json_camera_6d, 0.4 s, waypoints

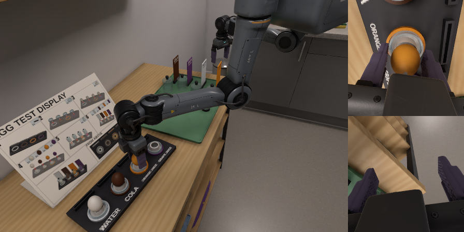R 280 -352 1352, 4 78 63, 81 -39 43, 94. L -132 156 798, 4 78 63, -66 -45 60, 53. Base. Camera 680, -4 -78 -63
{"right": {"position": [0.280, -0.352, 1.352], "rotation": [-0.579, -0.492, 0.650, 0.814, -0.393, 0.428], "gripper": 0.094}, "left": {"position": [-0.132, 0.156, 0.798], "rotation": [-0.747, 0.444, -0.495, -0.663, -0.447, 0.600], "gripper": 0.053}, "base": [0.000, 0.000, 0.000]}

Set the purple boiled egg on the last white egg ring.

{"right": {"position": [0.280, -0.352, 1.353], "rotation": [-0.579, -0.492, 0.650, 0.814, -0.393, 0.428], "gripper": 0.094}, "left": {"position": [-0.133, 0.131, 0.778], "rotation": [-0.746, 0.445, -0.495, -0.664, -0.446, 0.600], "gripper": 0.053}, "base": [0.000, 0.000, 0.000]}
